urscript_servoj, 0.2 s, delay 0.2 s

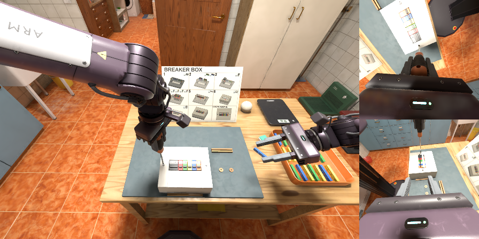R joints 121 95 -126 112 -60 51 -150, 381 -263 232, 1 86 -51, 100 -1 1, 46. L joints 142 18 -130 119 -48 33 -113, 402 69 243, 0 -1 -100, -88 48 0, 33. Torso joints 751. Base. Camera 134 -1 651, 67 1 -74, 1 -100 0
servoj([2.1180, 1.6569, -2.1984, 1.9610, -1.0523, 0.8833, -2.6114]) # right
rq_move(148) # right
servoj([2.4736, 0.3135, -2.2710, 2.0747, -0.8447, 0.5828, -1.9703]) # left
rq_move(179) # left
set_torso([0.751])
set_base([0.000, 0.000, 0.0000])

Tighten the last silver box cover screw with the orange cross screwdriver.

servoj([2.1175, 1.6563, -2.1988, 1.9601, -1.0518, 0.8837, -2.6118]) # right
servoj([2.4789, 0.3200, -2.2151, 2.0521, -0.9002, 0.6226, -1.7755]) # left
rq_move(254) # left
